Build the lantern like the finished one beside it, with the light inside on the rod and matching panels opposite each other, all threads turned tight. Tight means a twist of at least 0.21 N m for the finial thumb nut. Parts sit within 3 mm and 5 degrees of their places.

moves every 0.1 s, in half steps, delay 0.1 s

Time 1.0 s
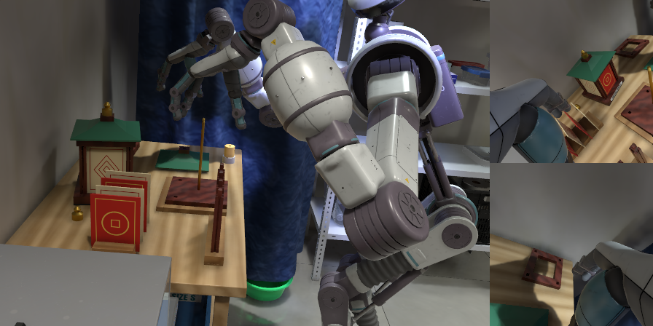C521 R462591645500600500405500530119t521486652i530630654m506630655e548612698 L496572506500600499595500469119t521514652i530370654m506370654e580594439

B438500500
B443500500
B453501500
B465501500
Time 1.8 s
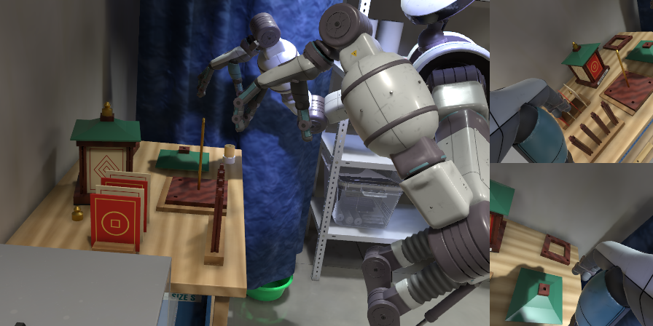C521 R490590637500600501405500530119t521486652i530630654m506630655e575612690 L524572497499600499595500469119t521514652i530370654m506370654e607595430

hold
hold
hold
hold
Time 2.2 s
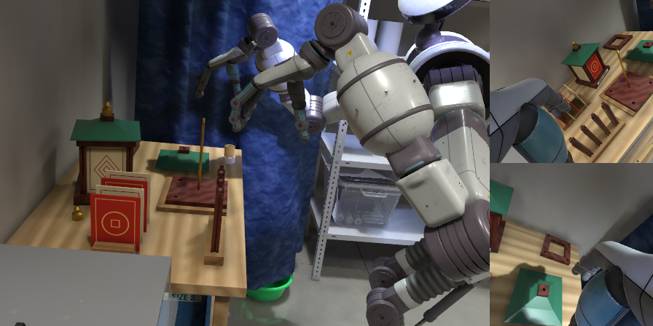C521 R490590637500600501405500530119t521486652i530630654m506630655e575612690 L523572497500600499595500469119t521514652i530370654m506370654e607594430

hold
hold
hold
hold
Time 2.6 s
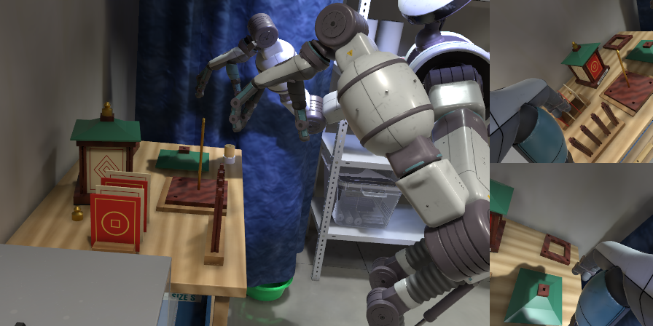C521 R490591637500600500405500530119t521486652i530630654m506630655e575612690 L523572497500600499595500469119t521514652i530370654m506370654e607595430

hold
hold
hold
hold
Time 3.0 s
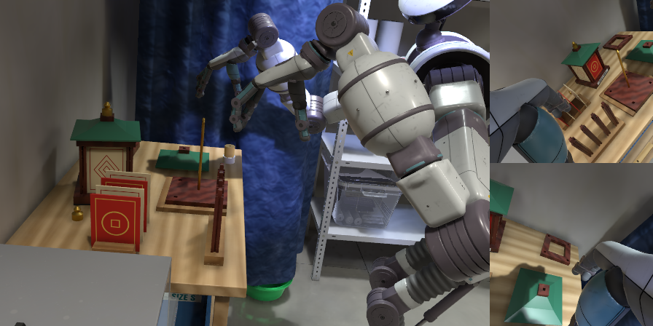C521 R490591637500600500405500530119t521486652i530630654m506630655e575612690 L523572497500600499595500469119t521514652i530370654m506370654e607595430

hold
hold
hold
hold
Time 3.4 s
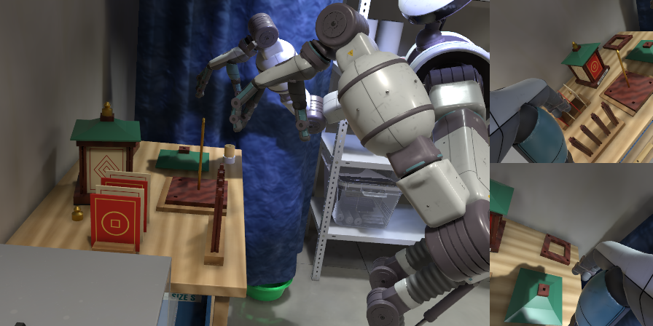C521 R490591637500600500405500530119t521486652i530630654m506630655e575612690 L523572497500600499595500469119t521514652i530370654m506370654e607595430

hold
Li499500500m500504500
Li497500500m500529496
Li494500499m501562475
Li493500499m502563452
Lm502539449
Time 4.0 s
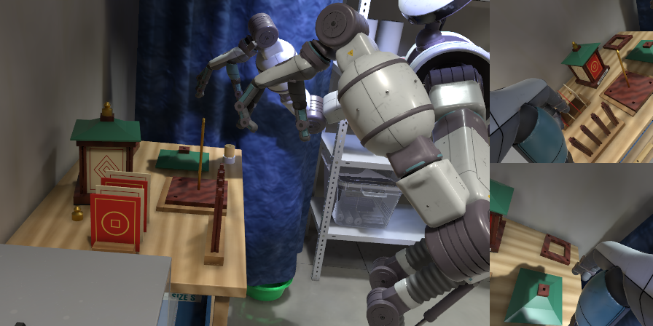C521 R490591637500600500405500530119t521486652i530630654m506630655e575612690 L523572497500600499595500469092t521514652i524371653m507431629e607595430

Lm502515469
Lm501504489
Lm500502493
hold
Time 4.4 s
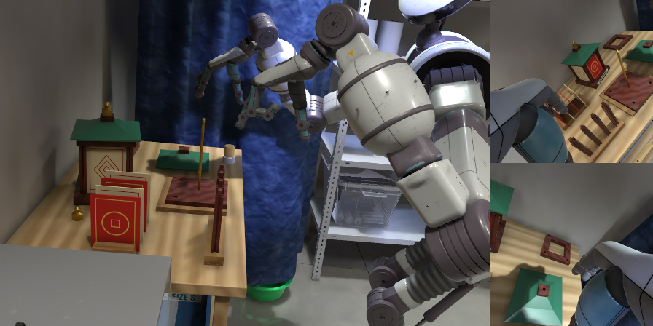C521 R490591637500600500405500530119t521486652i530630654m506630655e575612690 L523572497500600499595500469085t521514652i522371653m508445597e607595430

hold
hold
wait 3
Re499492508
Re501474530
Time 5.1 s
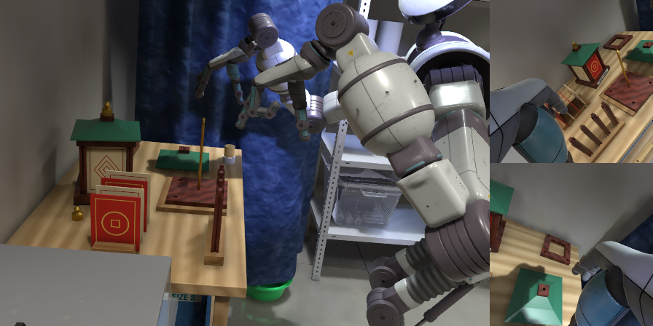C521 R490591637500600500405500530119t521486652i530630654m506630655e575612690 L523572497500600499595500469085t521514652i522371653m508446593e607595430

Re503458550
R500498502e504448558
Re504446556
Re503456542
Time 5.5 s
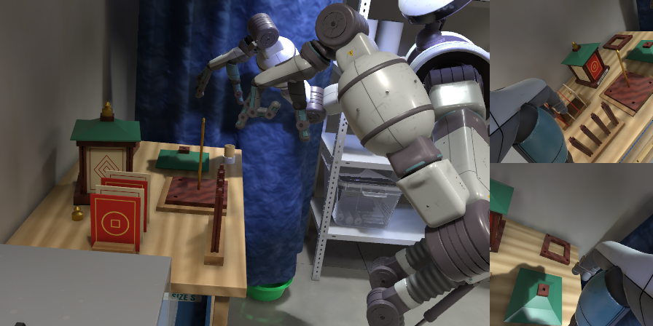C521 R490591637500600501405500530119t521486652i530630654m506630655e576602701 L523572497500600499595500469085t521514652i522371653m508446593e607595430

hold
hold
hold
hold
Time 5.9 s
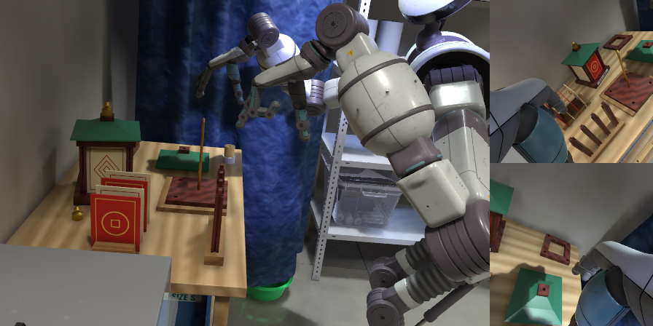C521 R490591637500600501405500530119t521486652i530630654m506630655e576600703 L523572497500600499595500469085t521514652i522371653m508446593e607595430

hold
R502502502498500500500 L498500502i500503501
R508514509494496501500t500503501i500497501m500496500e521500529 L488504514500496500500t500496501i500511502
R516530520486492502500t500507501i500493501m500493500e546504555 L477510529500494500500t500493502i500514502
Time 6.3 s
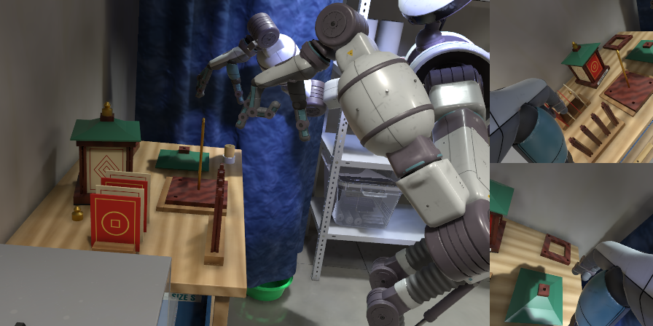C521 R490592637500600499404500529119t521487652i530629654m506629654e577600705 L522573498500600499595500470082t521513652i522375654m508446593e607594429

R522550531478486504500t500510501i500490501m500490500e570530563 L462526547500488500500t500491501i500513501
R525564536470484503500t500511500i500490500m500489500e589560553 L452544559500482500500t500490500i500511500
R526574534468482504500t500510500i500491500m500489500 L447556564500480500500t500489500i500510500
R524574532468482504500t500510500i500490500m500489500 L446560562500480500500t500490500i500511500
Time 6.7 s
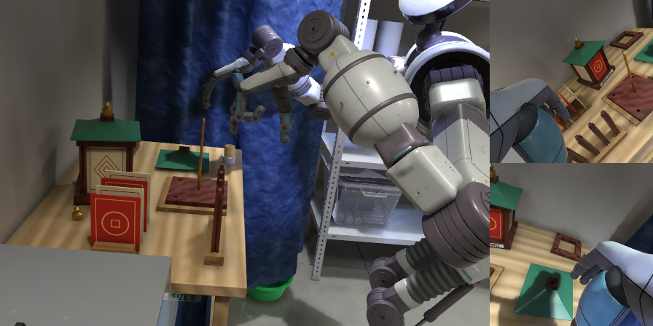C521 R495603643499598482402502519095t522500653i530616655m506616654e594609716 L513580509501600499598499481061t522500653i522392655m508446593e602583427

R524578532469482506500t500510500i500490500m500490500 L446562562500480502500t500490500i500511500
R522576533469482506500t500511500i500490500m500490500 L446562562500480502500t500489500i500511500
R522576531469482506500t500511500i500490500m500489500 L450560560502480502500t500490500i500511500
R519574529468482504500t500511500i500489500m500489500 L457558552502482502500t500490500i501511500
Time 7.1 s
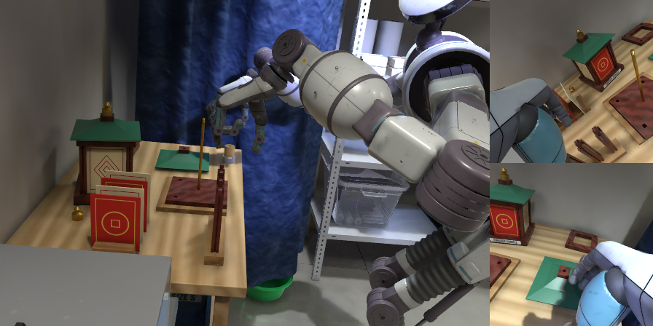C521 R499619648500592461400502505069t522513653i530603655m506603655e614622721 L503593521501600499600499495041t522487653i522405655m508446593e593561426

R514562522476488502500t500503500i500498500m500499500 L470550538500486502500t500490500i501511500
R509544515484492503500t501515499i500491499m500495499 L482536522t500490500i500505500
R505522505t500499500i500498500m500498500 L491520508t500490500i500504500
R502510500t500501500m500497500 Lt500490500
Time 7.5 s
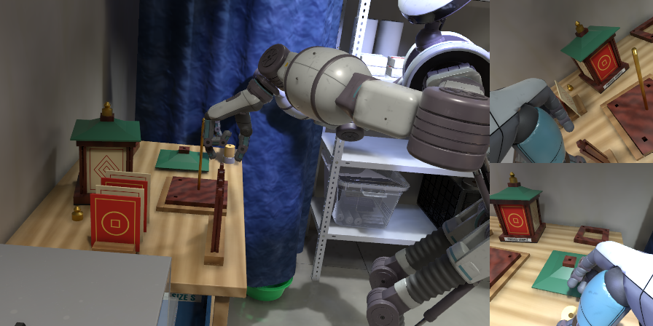C521 R502628651502586450400500498050t522524653i530594654m506596654e624627722 L498601527501600499600499501025t522475654i523414655m508446593e586545429

Rt499496500 Lt500494499i501510498m500500499
Lt500500499i500501500m501500500
Lt500499500
Lt500494499i500503499
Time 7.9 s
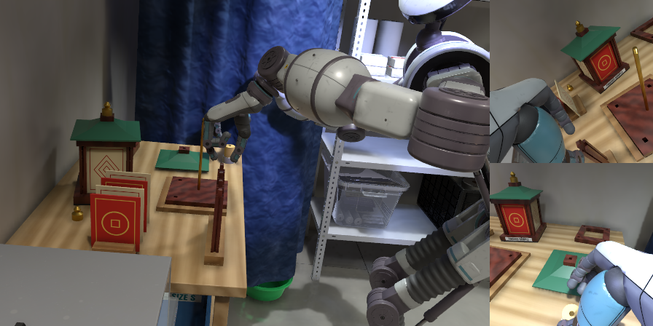C521 R502628650501587450400500498054t521521653i530595655m506596654e624627722 L498601527500600499600500501018t522471653i523418655m509446593e586546428

L500500502t501482496i502516495m500500497
Lt499500500i500498500m499500500
Lt500505501
Lt499508502i498489503
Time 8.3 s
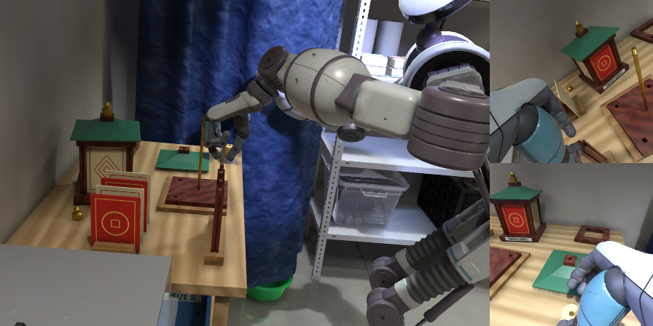C521 R502628650501587450400500498054t521521653i530595655m506596654e624627722 L498601527500600499600500501011t521465652i523420654m508446592e586545429

Lt500503501m500500501
hold
hold
hold
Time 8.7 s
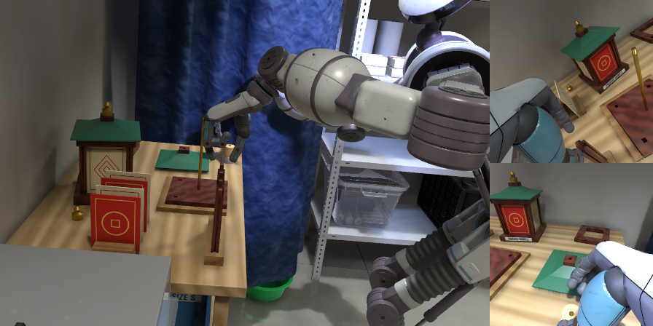C521 R502628650501587450400500498054t521521653i530595655m506596654e624627722 L498601527500600500600500501016t521468653i523416655m508446593e586545429

hold
hold
hold
hold
R500524500
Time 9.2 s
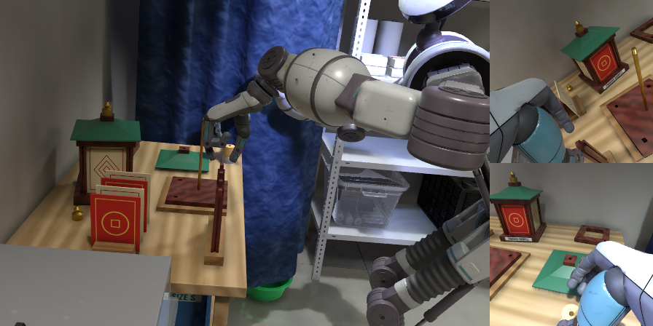C521 R502628650501587450400500498054t521521653i530595655m506596654e624627722 L498601527500600500600500501016t521468653i523416655m508446593e586545429

R500548500
R502558500498500498500
R502548502
R500528502500500500500
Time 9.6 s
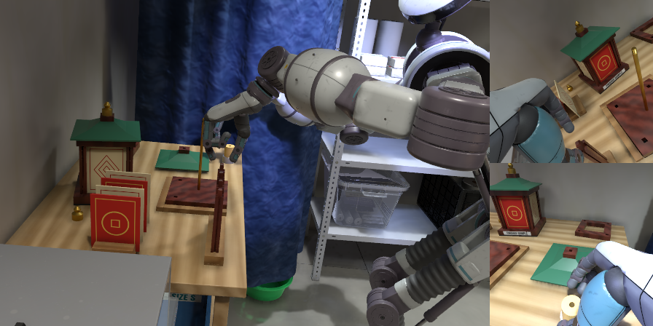C521 R502638650502586449400501498054t521521653i530595655m506596654e627631721 L498601527500600500600500501016t521468653i523416655m508446593e586545429

R500512500
hold
Rt500502500i500497500m500499500
Rt500505500i500494500m500495500
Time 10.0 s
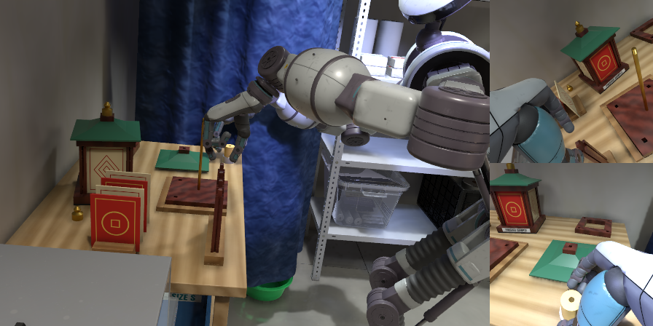C521 R502639650502586449400501498054t521521653i530595655m506595654e628631720 L498601527500600500600500501016t521468653i523416655m508446593e586545429

Ri500494500
Rt500504500i500494500m500495500
Rt500504500i500494500m500495500
Ri500494500m500495500
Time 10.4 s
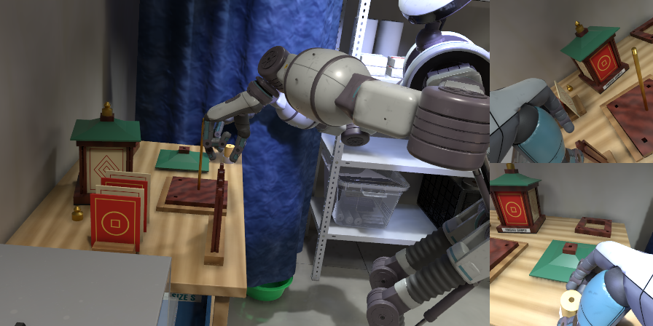C521 R502639650502586450400501498039t521527653i530585655m506588654e628631720 L498601527500600500600500501016t521468653i523416655m508446593e586545429

Rt500504500i500494500m500495500
Rt500504500i500494500m500495500
Rt500504500i500493499m500495500
Rt500499500i500498499m500495500
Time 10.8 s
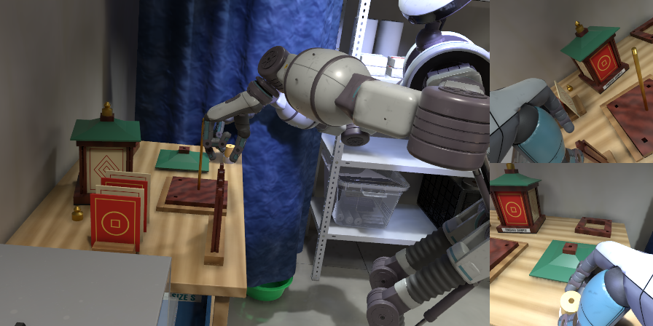C521 R502639650502586450400501498031t521529653i530580655m506582654e628631720 L498601527500600500600500501016t521468653i523416655m508446593e586545429

Rm500495500
Rm500495500
Rt500505500i500498500m500501500
Rt501510498i500495499m500500499
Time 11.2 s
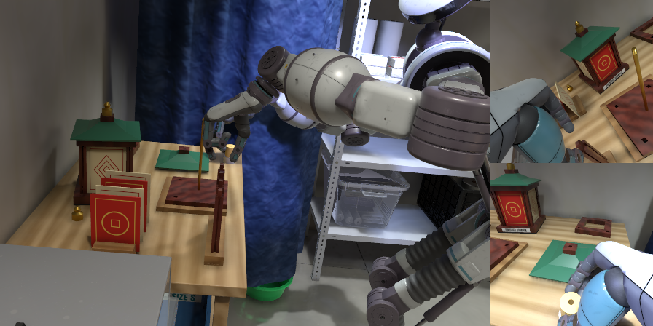C521 R502639650502586450400501498031t521527653i530579654m506579655e628631721 L498601527500600500600500501016t521468653i523416655m508446593e586545429

Rt501514497i500493498m500499498
Ri500492498m500496499
Rt501512498i500491498
Rm500495499
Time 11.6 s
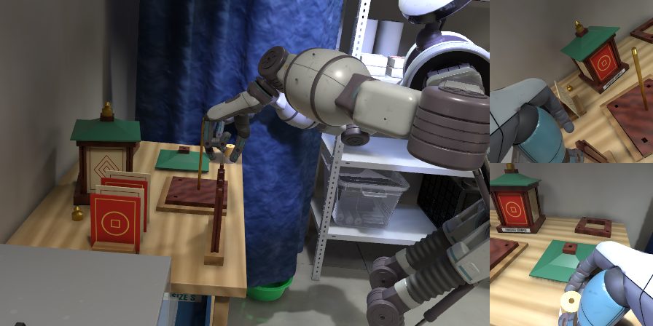C521 R502639650502586450400501498028t521531653i530579655m506580655e628631721 L498601527500600500600500501016t521468653i523416655m508446593e586545429

hold
hold
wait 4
R500498500
R499480494
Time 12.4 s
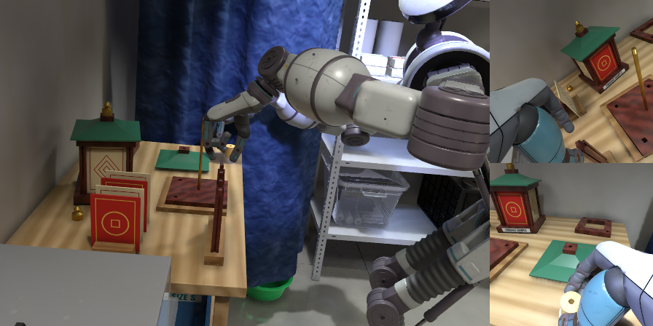C521 R502639650502586450400501498028t521530653i530579655m506579655e628631721 L498601527500600500600500501016t521468653i523416655m508446593e586545429

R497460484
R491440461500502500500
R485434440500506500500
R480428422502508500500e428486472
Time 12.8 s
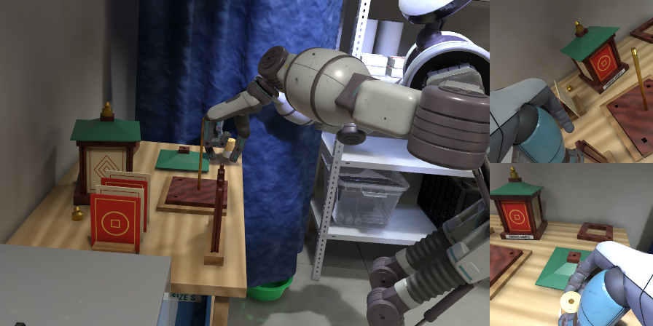C521 R500629643501586449400500500028t521530653i530579655m506579655e621630718 L498601527500600499600500501016t521468653i523416655m508446593e586545429

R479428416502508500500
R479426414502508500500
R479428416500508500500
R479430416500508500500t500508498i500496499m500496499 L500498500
